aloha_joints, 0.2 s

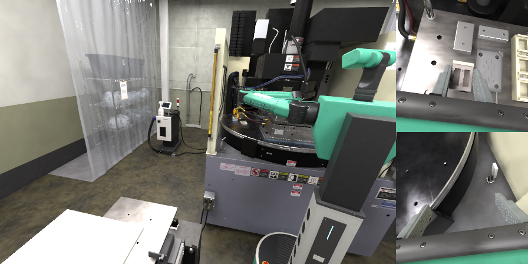R joints 18 44 -21 133 -148 81 38, 549 -249 1110, 70 17 -69, 16 -98 -8, 110. L joints 99 63 -91 132 -124 89 85, 553 301 1235, 64 19 -75, 28 -96 -1, 35. Torso joints 784. Base. Camera -1020 323 1544, 83 43 -35, 47 -88 5
[1.727, 1.107, -1.592, 2.306, -2.165, 1.550, 1.477, 0.32, 0.322, 0.773, -0.361, 2.328, -2.577, 1.421, 0.660, 1.00, 0.784, 0.000, 0.000, 0.000]

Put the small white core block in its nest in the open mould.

[1.711, 1.110, -1.601, 2.313, -2.198, 1.543, 1.487, 0.00, 0.322, 0.774, -0.360, 2.328, -2.577, 1.421, 0.660, 1.00, 0.784, 0.000, 0.000, 0.000]
